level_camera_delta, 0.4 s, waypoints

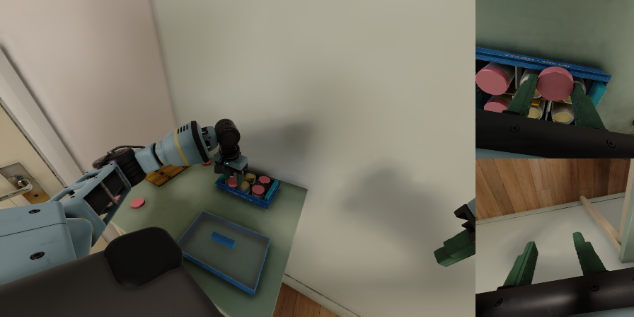R 348 259 113, 6 99 13, -89 0 46, 50. L -16 398 476, 8 99 12, -83 0 55, 47. Base. Head 41 32. Camera 801, 0 53 85, 100 0 0

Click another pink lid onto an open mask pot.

R500500500 L540501504500497500490 B500500500 E500500
